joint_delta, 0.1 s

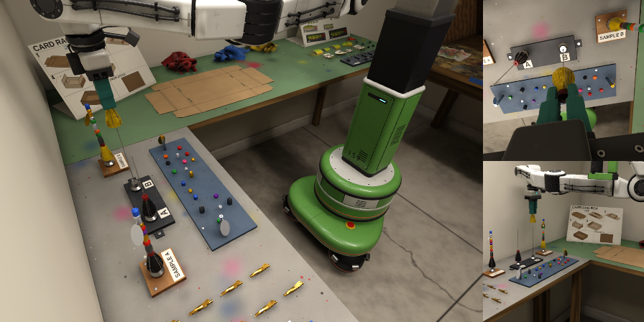R joints -20 89 80 49 -83 -97 -28, 967 -88 1122, 0 0 -100, -1 -100 0, 12. Torso joints 506. Base. Camera 1029 573 1447, -42 -63 -65, -84 55 0

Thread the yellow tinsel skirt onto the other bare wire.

R497491501506505506492488 B500500500
